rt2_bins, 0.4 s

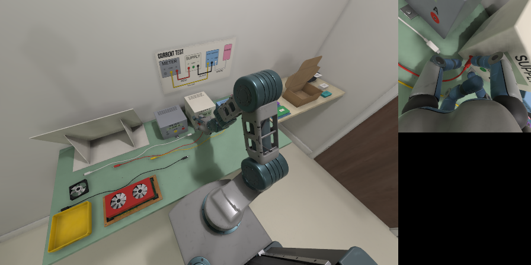R 527 -165 52, 66 0 -75, 1 -100 2, 26, tips 0 -22 158, 32 0 157, 0 22 158, 23 0 98. Base. Head -28 51. Camera 7 128 736, 55 -29 -78, -46 -89 0

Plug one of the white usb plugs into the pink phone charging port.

0 99 132 159 129 127 128 214 128 128 128 128 128 128 128 128 128 128 128 128 128 128 128 128 128
